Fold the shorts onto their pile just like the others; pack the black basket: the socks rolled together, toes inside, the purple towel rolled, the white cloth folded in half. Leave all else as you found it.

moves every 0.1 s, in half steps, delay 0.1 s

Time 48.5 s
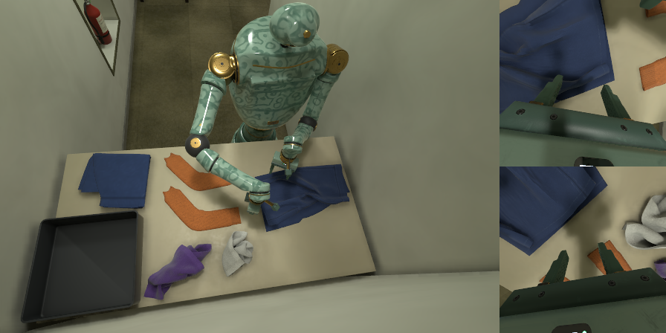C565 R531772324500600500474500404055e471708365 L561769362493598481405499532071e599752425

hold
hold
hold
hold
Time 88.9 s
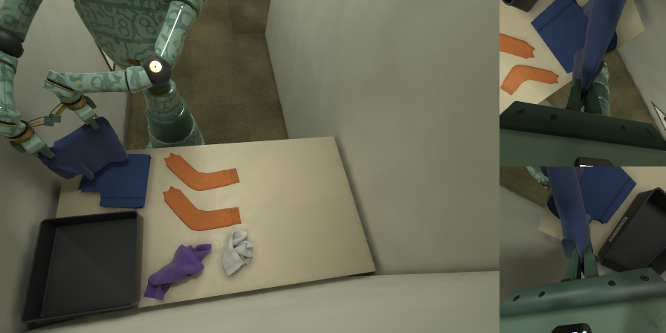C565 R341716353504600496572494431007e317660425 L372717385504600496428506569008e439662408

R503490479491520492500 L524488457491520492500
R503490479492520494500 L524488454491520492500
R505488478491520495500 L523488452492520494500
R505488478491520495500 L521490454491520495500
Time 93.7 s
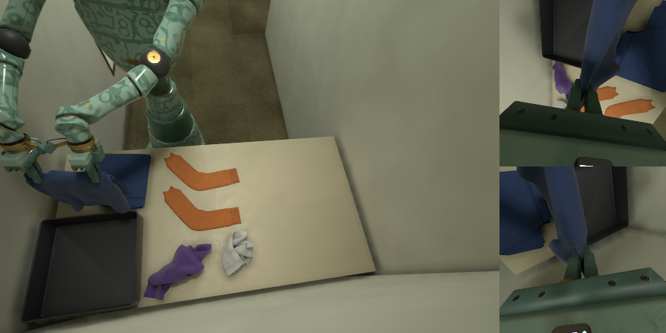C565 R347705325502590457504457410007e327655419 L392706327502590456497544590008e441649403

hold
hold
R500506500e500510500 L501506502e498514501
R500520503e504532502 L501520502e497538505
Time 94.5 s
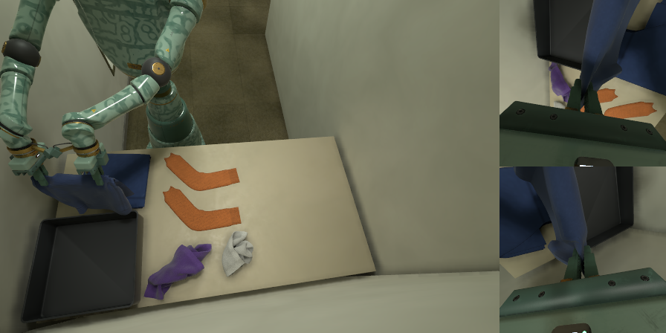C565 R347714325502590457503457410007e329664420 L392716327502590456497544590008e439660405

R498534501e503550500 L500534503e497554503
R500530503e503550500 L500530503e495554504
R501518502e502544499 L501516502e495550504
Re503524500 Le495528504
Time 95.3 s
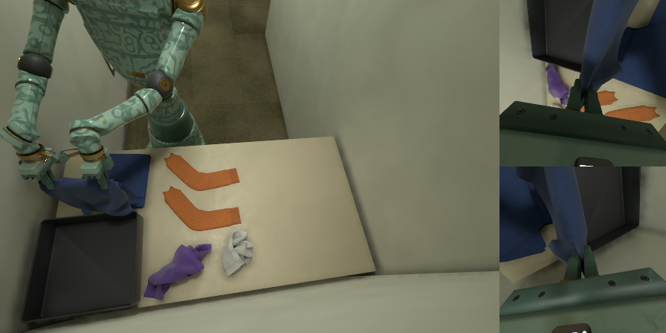C565 R347721325502590457503457410007e330678420 L392723327502590456497544590008e438676406

hold
hold
hold
hold
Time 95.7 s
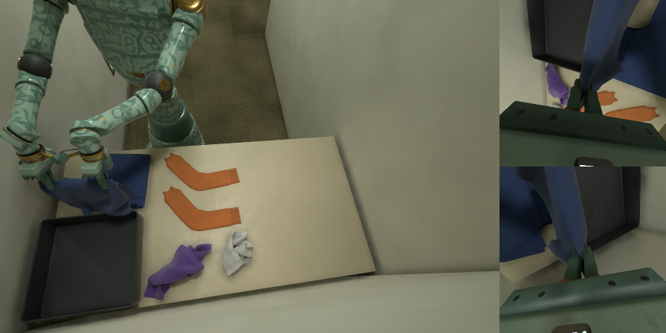C565 R347722325502590457503457410007e330678420 L392723327502590456497544590008e438676406

hold
hold
hold
hold
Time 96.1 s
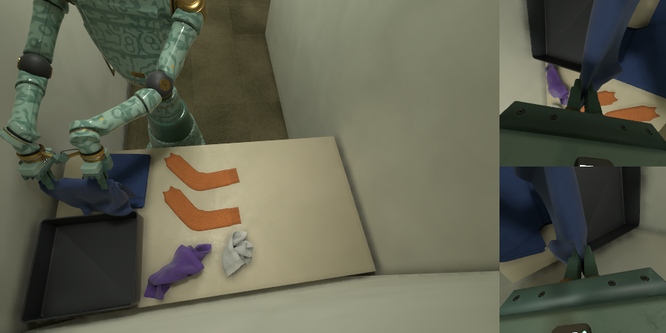C565 R347722325502590457503457410007e330678420 L392723327502590456497544590008e438676406

hold
hold
hold
hold
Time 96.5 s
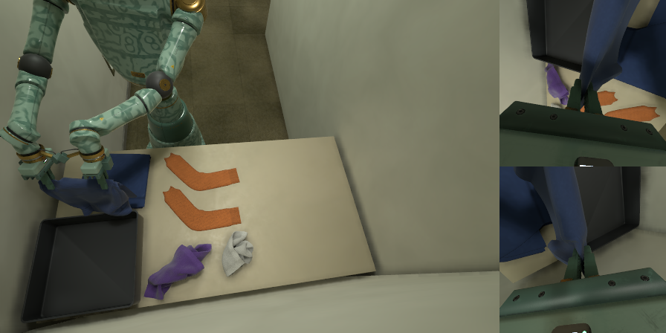C565 R347722325502590457503457410007e330678420 L392723327502590456497544590008e438676406

hold
hold
hold
R498510510497500500500 L500510510
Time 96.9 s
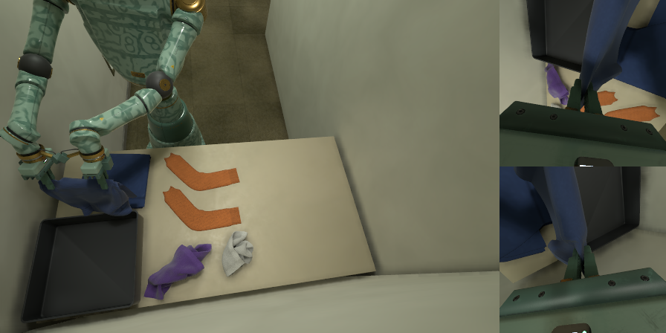C565 R347722325502590457503457410007e330678420 L392723327502590456497544590008e438676406

R497522518496500501500 L500522518497500500500
R498528523496500501500 L499526524
R499524524496500501500 L499524524497500500500
R499524527496500498500 L499524524494500499500
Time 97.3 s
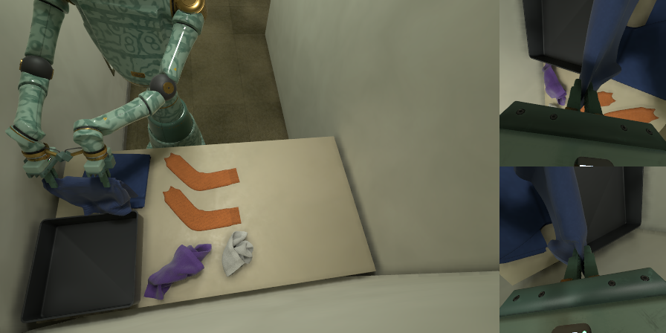C565 R347727329501589454504454411007e326686425 L391729331502589454497546589008e441682408

R498522525496500498500 L500522526
R499522527496500501500 L499520527497500500500
R500522528496500501500 L500520528494500499500
R500520528496500501500 L500520528
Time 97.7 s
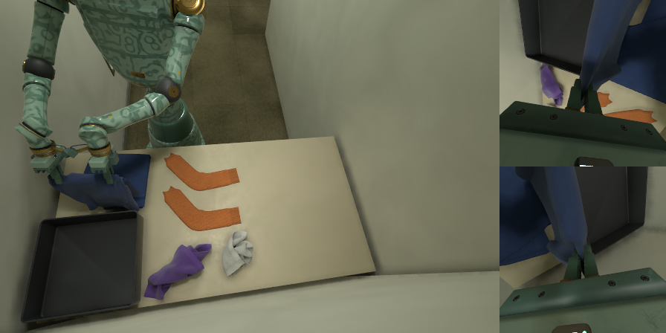C565 R347732334502587451504451413007e323691429 L391733336502588452497548588008e443688411

R497520528496500501500 L500520528494500499500
R497520528496500498500 L500520528
R499520527496500498500 L500520528497500500500
R499520527496500501500 L500520526496500498500
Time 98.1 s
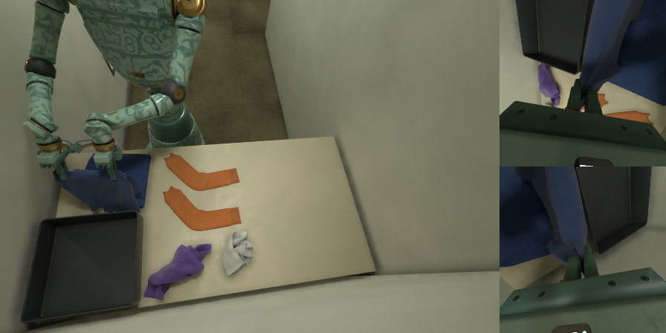C565 R346737341502586448503448414007e318698437 L391738343502586449496551586008e447696415

R500522528496500501500 L500520526494500499500
R499522527494500499500 L500522526494500499500
R499522527 L499522527
R499522527496500501500 L499522527496500501500
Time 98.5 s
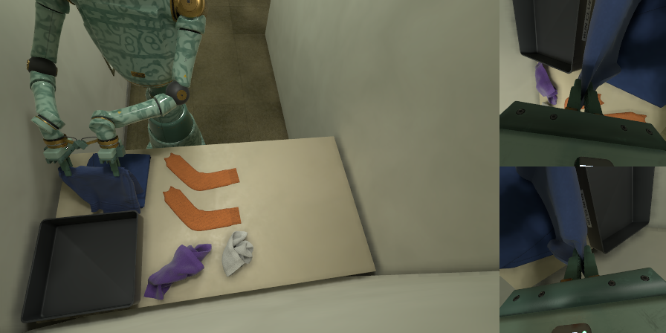C565 R346742346503584446504446416007e315702443 L390743348502584446497554584008e449700419

R498522525496500501500 L500522526494500499500
R499522524494500499500 L500522526494500499500
R500522526 L500524526496500498500
R499524527496500501500 L499524524494500499500
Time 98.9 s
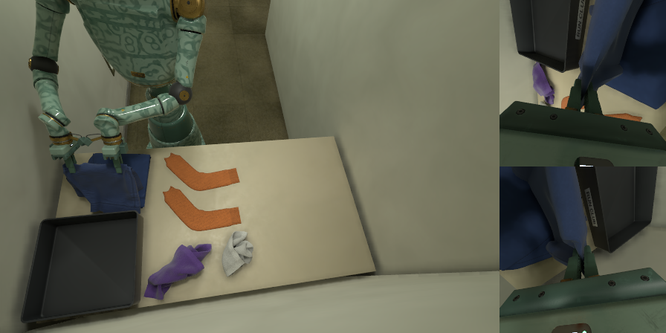C565 R346746351503582443504443418007e313705447 L390748353502582443496557582008e450703422

R498524525494500499500 L499522524
R499524524494500499500 L500522526496500501500
R499522524 L500524526494500499500
R499524524496502501500 L501524523
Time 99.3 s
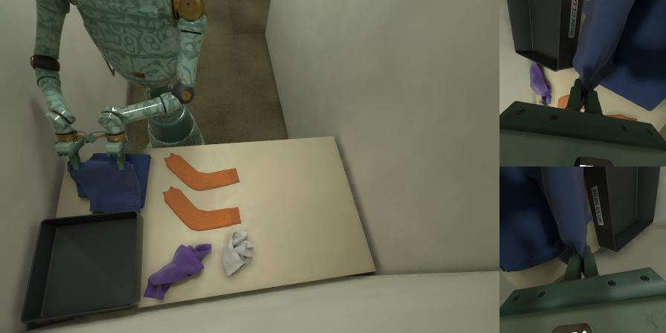C565 R346752356503580440504440420007e311707453 L390753358502580441496559580008e452707425

R499522524494502499500 L499522521496500498500
R500514516 L500514516
L501504507
hold
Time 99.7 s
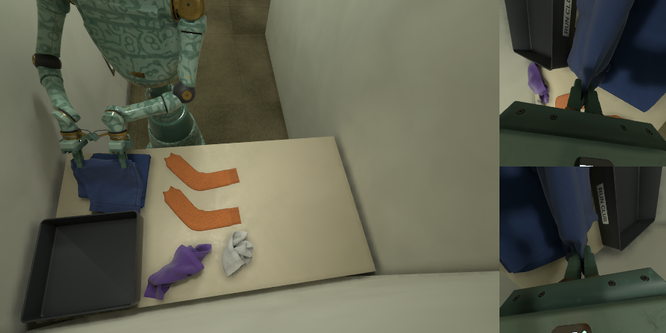C565 R346756360503579438503438421007e310710458 L390757362503579439497561579008e453709428

R500498500
hold
hold
hold
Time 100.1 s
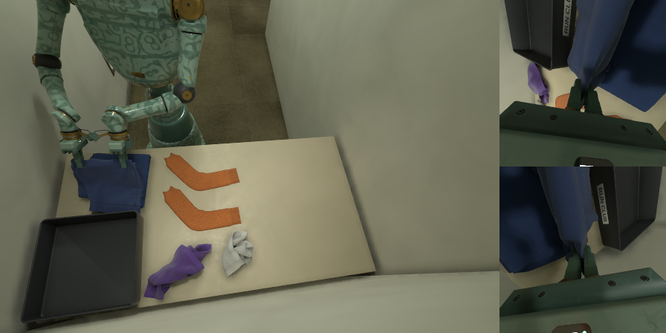C565 R346756360503579438503438421007e310710458 L390757362503579439497561579008e453709428

hold
hold
hold
R499510511497500500500 L500510510496502501500
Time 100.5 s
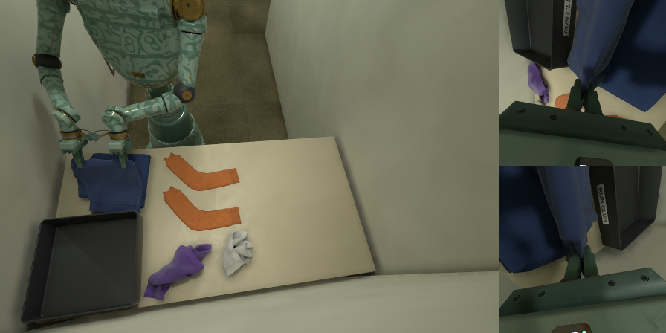C565 R346756360503579438503438421007e310710458 L390757362503579439497561579008e453709428

R499520521496500501500 L501520520493502501500
R499524527493500501500 L500524526493500501500
R499524524493500501500 L500526526494500499500
R499526524494500499500 L499526521494500499500
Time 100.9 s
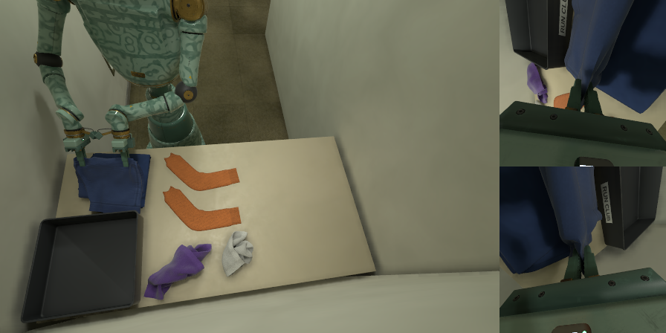C565 R345760364503576436503436424007e309711462 L390761366502577436497564577008e454711431

R499526524494500499500 L501528523494500499500
R499526524494500499500 L501526523494500499500
R499526524493500501500 L499526524493500501500e502508509
R499526524493500501500 L499526524493500501500
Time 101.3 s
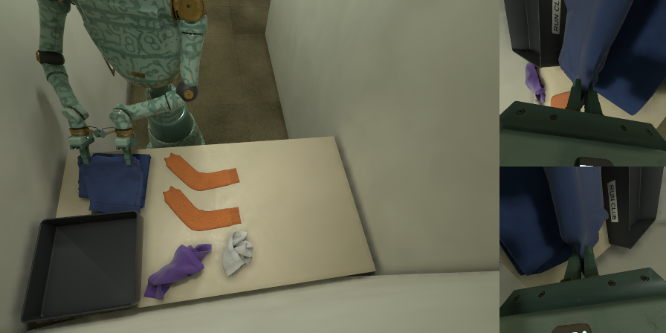C565 R345766369503574433503433426007e308713468 L390767371502574433497567574008e455714434

R498526523494500499500 L501526523494500499500
R499524521494500499500 L499526521494500499500
R499526524494500499500 L499526521492500499500
R499526524493500501500 L501528523492500499500
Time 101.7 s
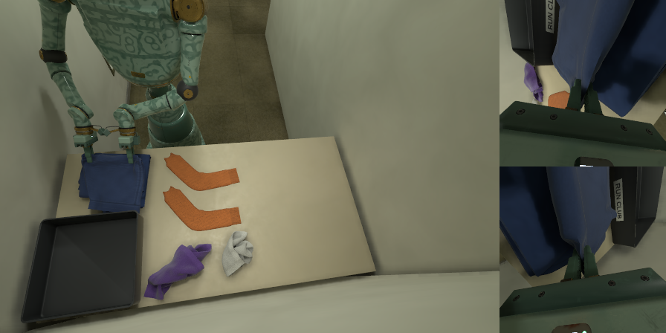C565 R345772374503571429503429429007e308715474 L390773375502570429497571570008e455715437

R498526523493500501500 L501526523494500499500
R499526521494500499500 L499526521494500499500
R499528521493500498500 L499528521494500499500
R498528523492500499500 L499528521493500501500
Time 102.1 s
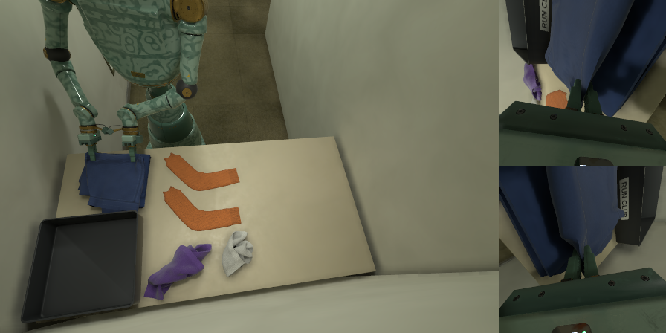C565 R345778378503567426503426433007e310717479 L389779380502567426497574567008e453717440

R498524523493500501500 L501524520493500501500
R499514514 L500516513
L501506504499500498500
hold
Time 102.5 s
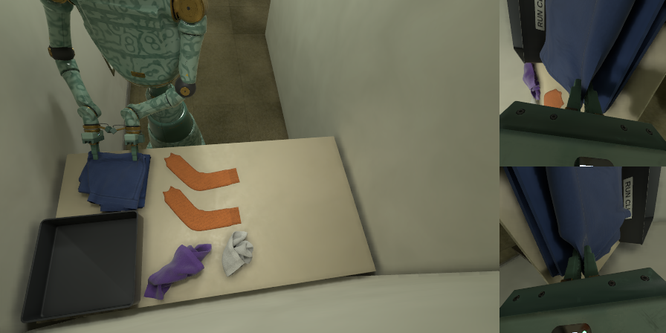C565 R345782382504564423503423436007e312718484 L389784383502564423497577564008e451718443

R500500500
hold
hold
hold
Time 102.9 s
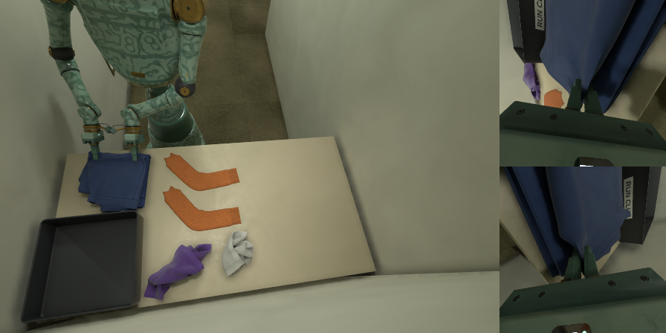C565 R345782382504564424503423436007e312718484 L389784383502564423498577564008e451718443

hold
hold
hold
hold
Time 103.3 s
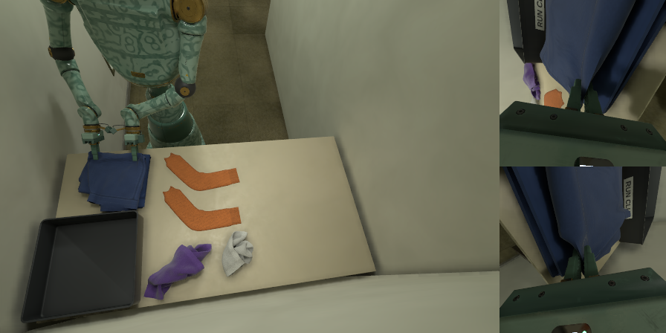C565 R345782382504564424503423436007e312718484 L389784383502564423498577564008e451718443

hold
hold
hold
hold
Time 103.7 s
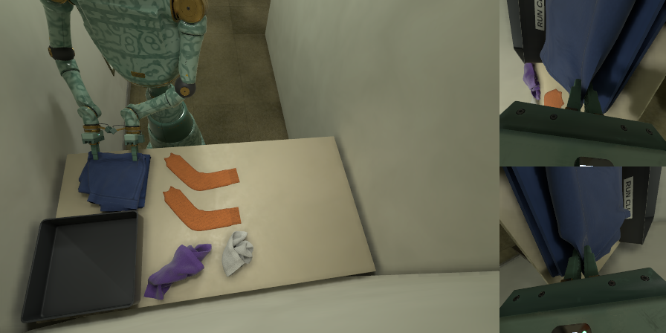C565 R345782382504564424503423436007e312718484 L389784383502564423498577564008e451718443

hold
hold
hold
hold
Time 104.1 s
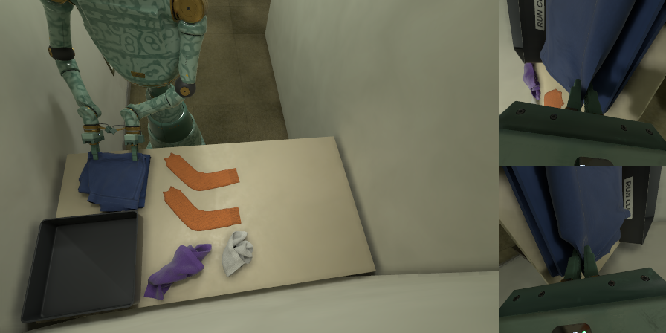C565 R345782382504564424503423436007e312718484 L389784383502564423498577564008e451718443

hold
hold
hold
hold
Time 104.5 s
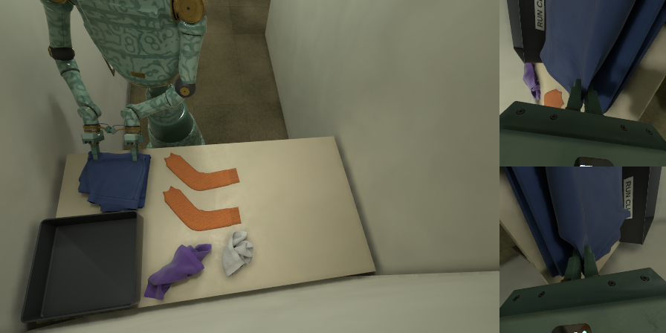C565 R345782382504564424503423436007e312718484 L389784383502564423498577564008e451718443

hold
hold
hold
hold
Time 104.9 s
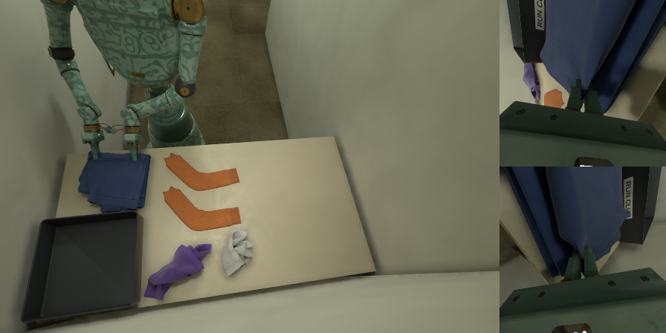C565 R345782382504564424503423436007e312718484 L389784383502564423498577564008e451718443

hold
hold
hold
R499500506497502500500 L501500507
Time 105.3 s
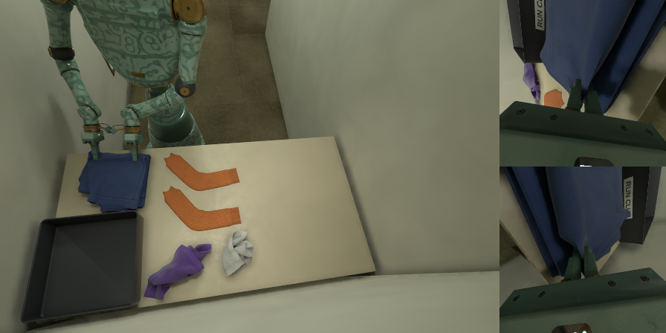C565 R345782382504564424503423436007e312718484 L389784383502564423498577564008e451718443

R500502513 L500500513497498500500
R500502516496502501500 L501500517494498499500
R499500514494502499500 L498500517494498499500
L499500511
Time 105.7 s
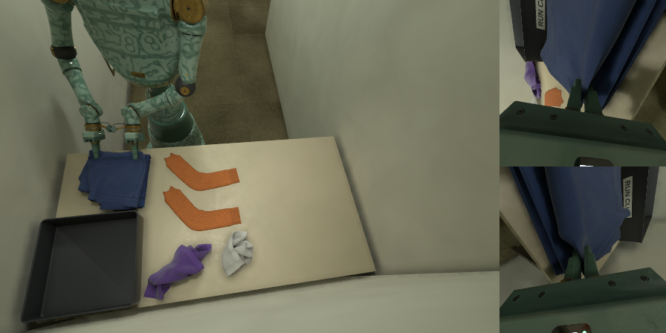C565 R345783384503562422503422438007e313719486 L389784386503562422497578562008e451719445

R500498503
hold
hold
R500498503498500501524 L501496502500500500523
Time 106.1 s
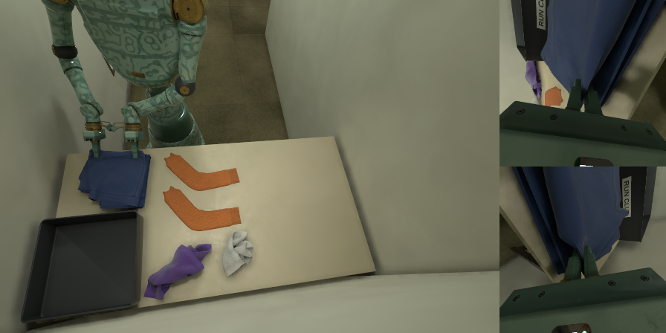C565 R345783385503562421502421438007e314719488 L389784387503562421497579562008e451719446

R501490507500498500500 L499490506
R500480513500498500526 L499482511500500500511
R498478517501500502500 L500480516502500499500
R500480518503500500520 L501482520502500499503
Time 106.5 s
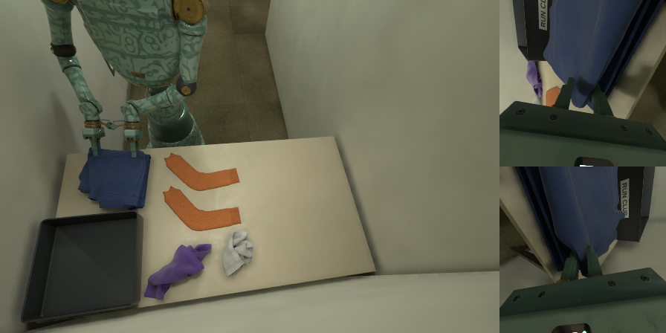C565 R345780387503562421503421438029e312719489 L389781388503562421497579562033e452719447

R501482520 L502482522
R501484523502500499503 L499484521501500502500e512504505
R499486524 L498486525503500500500e511502507
R499488527501500502500 L499488527503500500504
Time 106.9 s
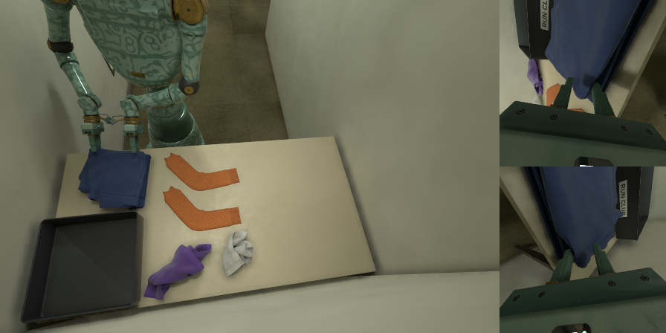C565 R344777391503563422503422437038e309717493 L389778393503563422497578563036e455721449

R499490530503500500500 L499490530
R499494530503500500500 L499494530502500499500
R500496518 L501496520
R501498507500500500503 L499498506
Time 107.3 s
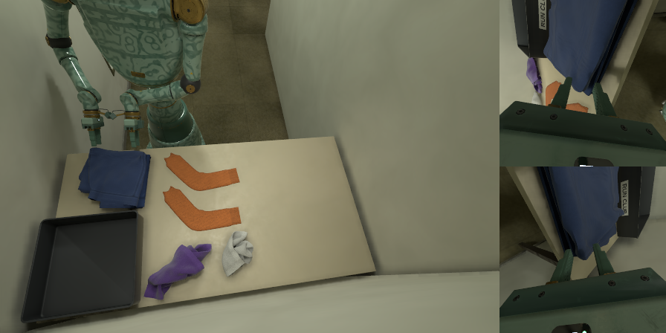C565 R344775398503564423503423436038e307715498 L389776399503564423498577564040e456722453

hold
hold
hold
hold
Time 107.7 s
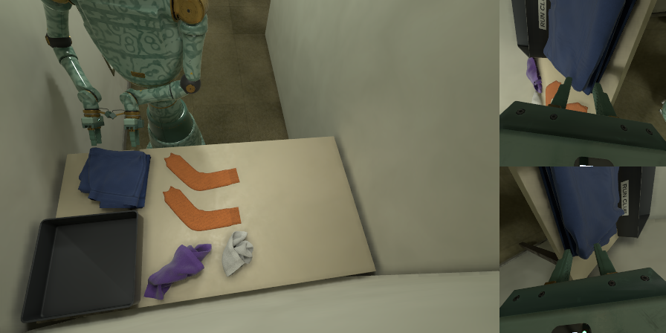C565 R344775398503564423503423436041e307715498 L389776399503564423498577564040e456722453

R508480488512506498503 L511480494511496504503
R516460476525510495506 L521462488524492507507
R522452474530510496500 L528454484529492507500
R522454477530510496504 L528456484529492507503
